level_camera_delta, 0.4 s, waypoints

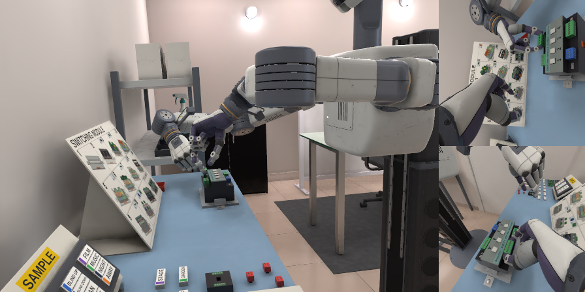R -68 260 1034, 56 83 6, 11 0 -99, 17, tips 15 25 124, 15 68 125, 6 45 63, -10 42 56, -22 42 51. L -56 189 857, -31 87 -39, 79 0 -62, 26, tips 15 -18 124, 15 -75 125, 7 -43 74, -10 -40 66, -22 -39 59. Base. Camera 351, -1 18 98, 100 6 0

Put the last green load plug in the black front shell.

R500503501499498502485t501517496i502484496m500499500r500500500l501499501 L499500500500500500499t500500500i500500500m500500500r500500500l501500499 B501500500
